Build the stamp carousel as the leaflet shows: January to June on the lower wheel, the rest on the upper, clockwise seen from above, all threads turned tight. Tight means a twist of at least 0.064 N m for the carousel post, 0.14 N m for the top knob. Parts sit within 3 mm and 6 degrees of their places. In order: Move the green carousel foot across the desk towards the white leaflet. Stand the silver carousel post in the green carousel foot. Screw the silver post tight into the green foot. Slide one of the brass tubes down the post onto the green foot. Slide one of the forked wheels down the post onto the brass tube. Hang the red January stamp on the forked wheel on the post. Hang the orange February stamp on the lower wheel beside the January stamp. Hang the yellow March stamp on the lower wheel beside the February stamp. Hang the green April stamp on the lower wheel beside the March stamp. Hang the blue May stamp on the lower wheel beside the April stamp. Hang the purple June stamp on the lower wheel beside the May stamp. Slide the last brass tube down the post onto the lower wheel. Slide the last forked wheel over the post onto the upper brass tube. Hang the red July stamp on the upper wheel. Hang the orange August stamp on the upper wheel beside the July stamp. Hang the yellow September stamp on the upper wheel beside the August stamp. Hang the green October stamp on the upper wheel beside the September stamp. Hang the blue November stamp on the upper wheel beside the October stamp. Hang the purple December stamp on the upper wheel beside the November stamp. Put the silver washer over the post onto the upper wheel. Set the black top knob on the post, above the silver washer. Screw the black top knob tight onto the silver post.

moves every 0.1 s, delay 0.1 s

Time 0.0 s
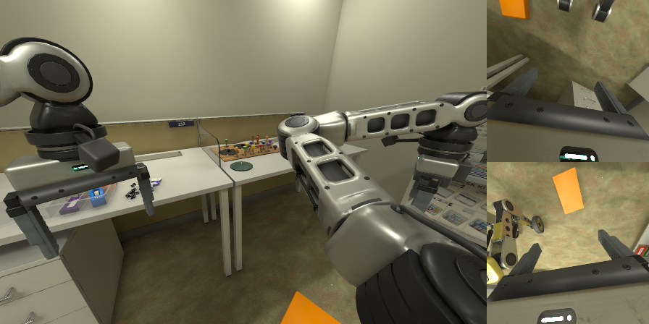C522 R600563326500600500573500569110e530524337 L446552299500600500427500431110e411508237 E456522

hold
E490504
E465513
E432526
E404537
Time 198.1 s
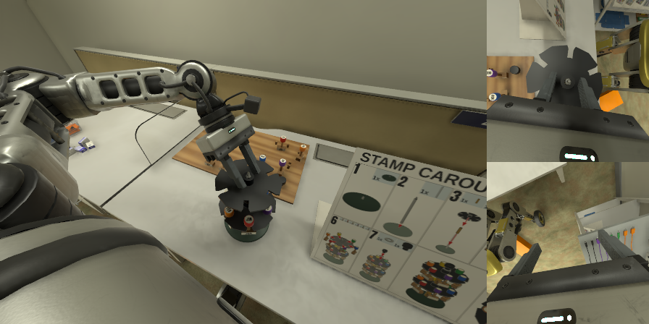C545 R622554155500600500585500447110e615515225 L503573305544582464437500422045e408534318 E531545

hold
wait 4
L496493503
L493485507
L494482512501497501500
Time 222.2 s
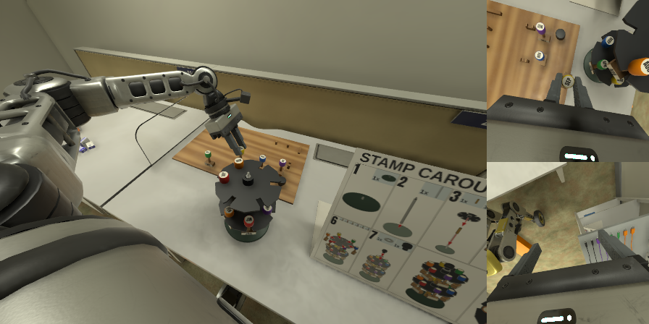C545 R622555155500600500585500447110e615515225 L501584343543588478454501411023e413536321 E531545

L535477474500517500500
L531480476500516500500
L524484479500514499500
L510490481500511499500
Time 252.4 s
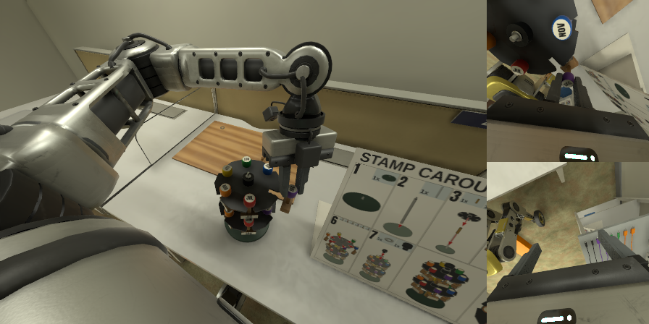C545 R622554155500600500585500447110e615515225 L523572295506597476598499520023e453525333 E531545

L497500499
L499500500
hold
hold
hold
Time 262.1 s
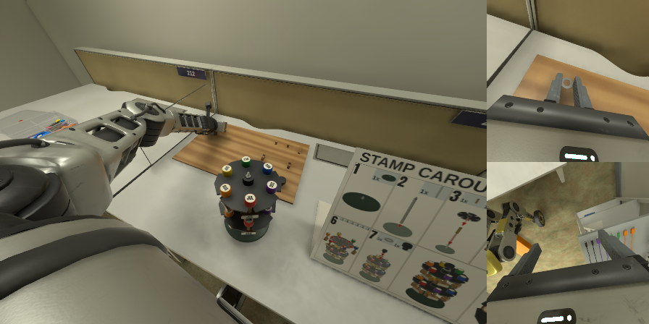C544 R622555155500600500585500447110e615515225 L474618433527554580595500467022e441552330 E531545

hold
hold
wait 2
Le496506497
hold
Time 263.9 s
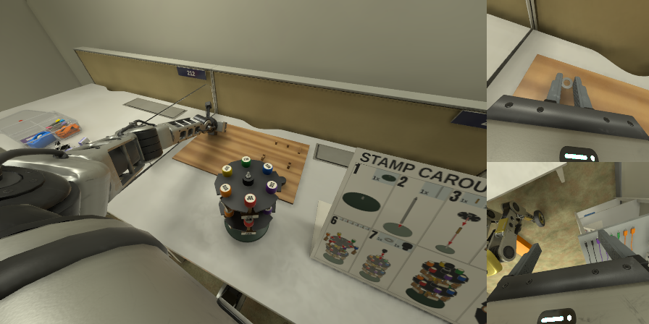C544 R622555155500600500585500447110e615515225 L474618433527554579595500467022e438563325 E531545

Le503510496
Le504510496
L500494500
L500485500
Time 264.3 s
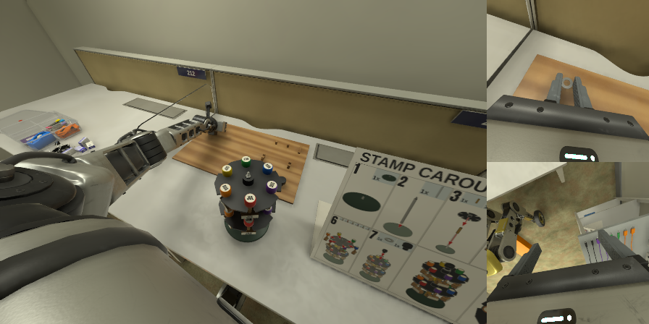C545 R622554155500600500585500447110e615515225 L474618433528554579595500467022e439567323 E531545

L500477497500502500500
L502473492500505500500
L504474483500510499500
L507478471500515499500
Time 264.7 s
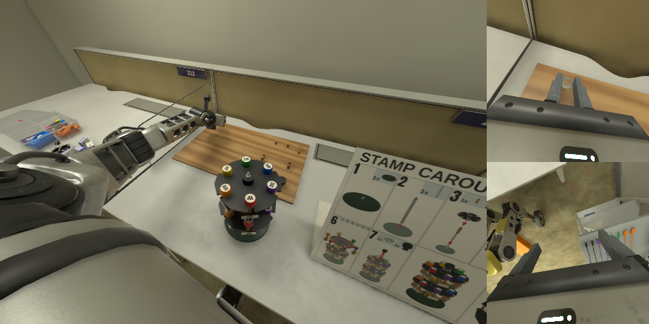C545 R622554155500600500585500447110e615515225 L474608431531554578593500463022e432565322 E531545

L510480462500518500500
L512480457500519500500
L512479455500520500500
L512479454500520500500
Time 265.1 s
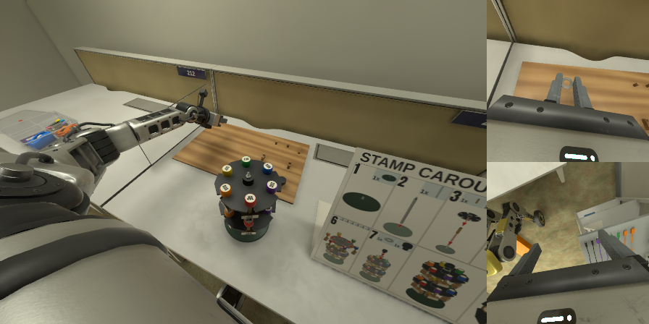C545 R622554155500600500585500447110e615515225 L478599414550554568580500440022e415560317 E531545

L512478454500520499500
L512478455499520499500
L512478455499520500500
L512478455500520500500
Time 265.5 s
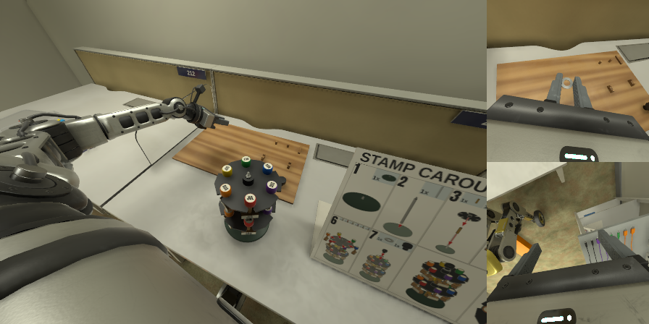C545 R622554155500600500585500447110e615515225 L483589395568554550560500420022e403551311 E531545

L512478455500519500500
L512479455500519499500
L512480454500520499500
L512482454500520500500
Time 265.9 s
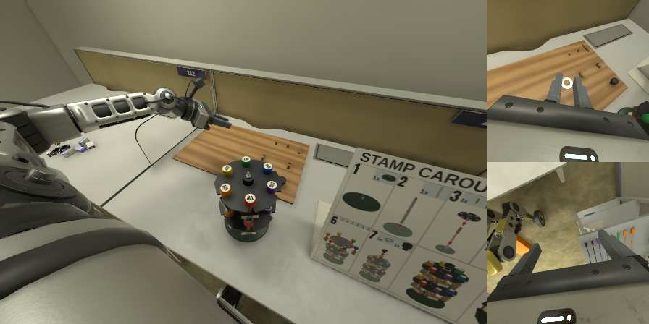C544 R622554155500600500585500447110e615515225 L488580375579554530535500406022e397543306 E531545

L512484453500520500500
L511486453499520499500
L511487452499519499500
L512487452500519500500
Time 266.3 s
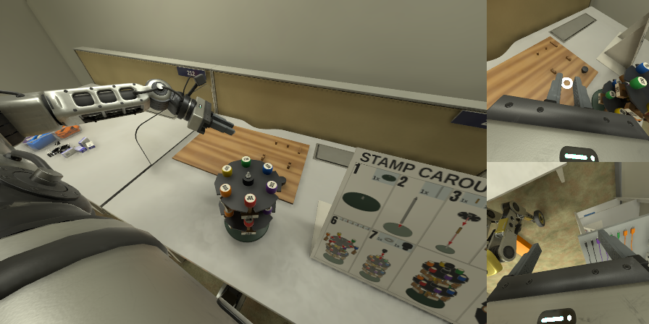C544 R622554155500600500585500447110e615515225 L492573355584554506507500400022e393536303 E531545

L512487452500519500500
L512488452500519500500
L511488452500520500500
L511487452500520500500
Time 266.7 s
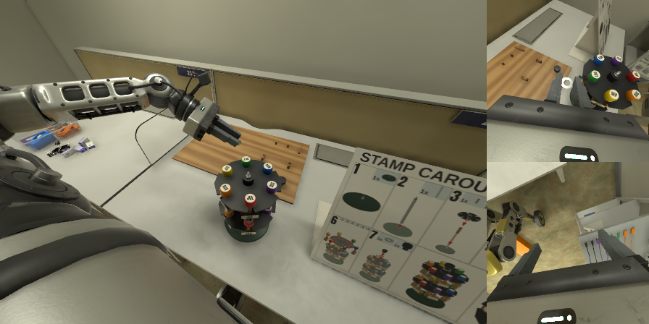C545 R622554155500600500585500447110e615515225 L497568334582554482479501402022e393533302 E531545

L511488453499519500500
L512488453499519500500
L510490459500518499500
L507494467500517499500
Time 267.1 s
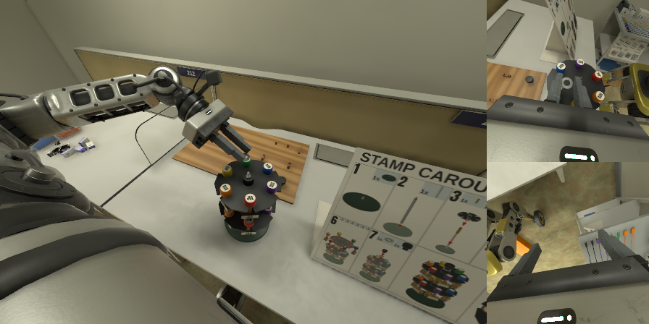C545 R622554155500600500585500447110e615515225 L502563313574554459452500413022e395539305 E531545

L504500479500513500500
L503507490500508500500
L501508496499504500500
L500505499500502500500
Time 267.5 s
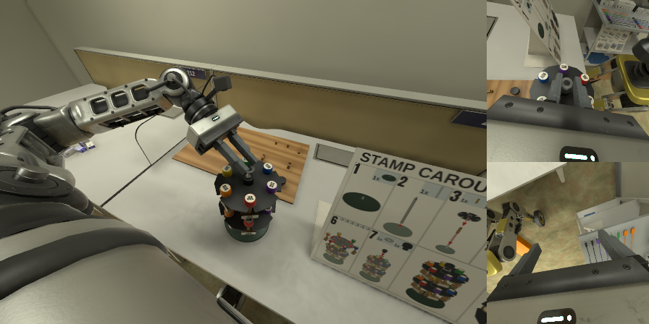C545 R622554155500600500585500447110e615515225 L504564305566554448438501422022e400547309 E531545

hold
L500501501
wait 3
L500501500
L499503500
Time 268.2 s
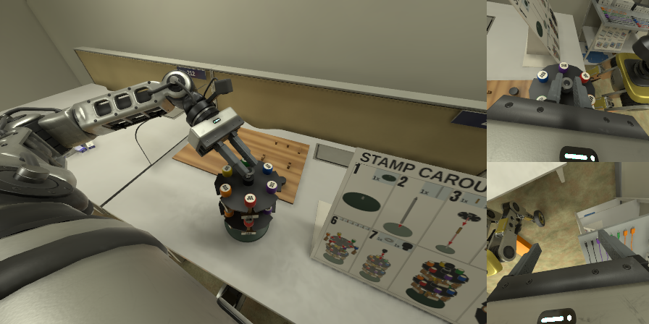C545 R622554155500600500585500447110e615515225 L504564305566554447437501422022e401548310 E531545

L499504501
L499505501
L499507500
L500507500
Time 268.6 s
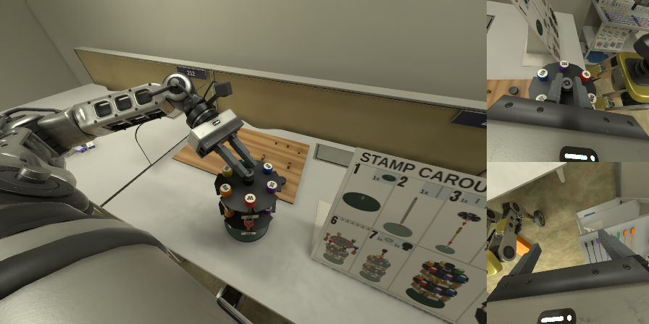C545 R622554155500600500585500447110e615515225 L503566306566554447437501422022e401548309 E531545

L500506500500500501500
L500505500
hold
L500501500500500500511
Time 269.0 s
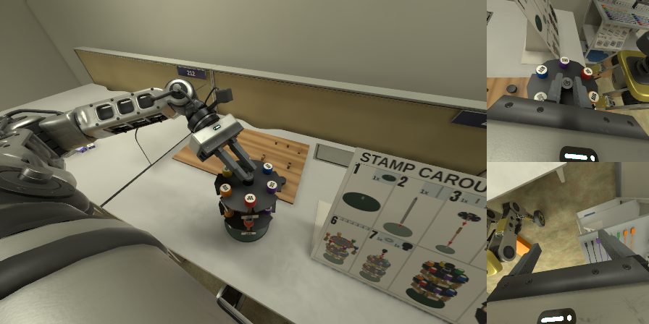C545 R622554155500600500585500447110e615515225 L503569306565554447437500422022e400549309 E531545

hold
hold
hold
hold
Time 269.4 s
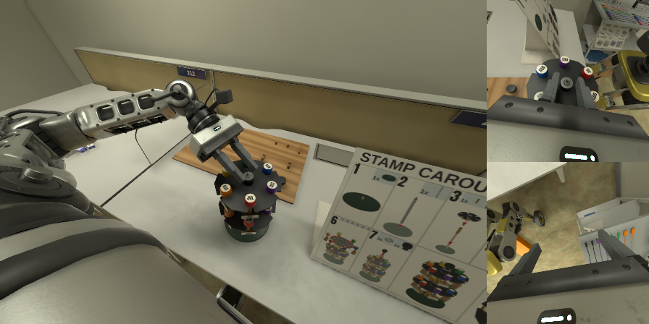C545 R622554155500600500585500447110e615515225 L503569306565554447437500422033e401549309 E531545

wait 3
L495494504
L490489509
L489487515502499502500
L492488521504498505500
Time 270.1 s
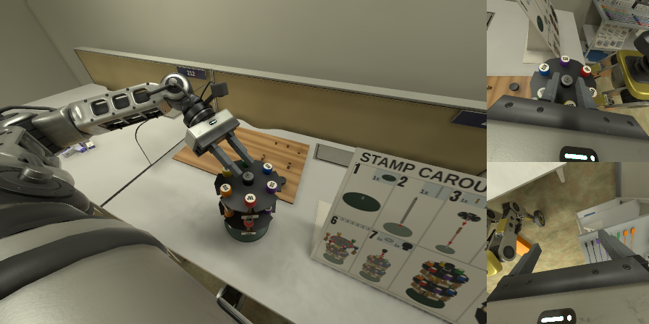C544 R622554155500600500585500447110e615515225 L500566308565555448437500422033e399547308 E531545

L501494528506496508500
L512501533508495511500
L519506537509494513500
L522508539510494514504
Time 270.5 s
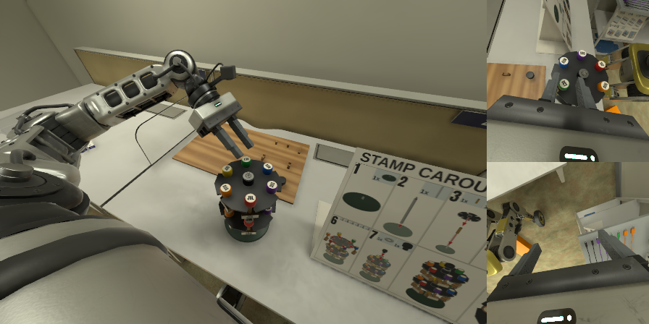C545 R622554155500600500585500447110e615515225 L504565323559570459443500418033e410552317 E531545

L523514534510494515500
L524521526509494515509
L525530516509494515500
L526537509509494515500
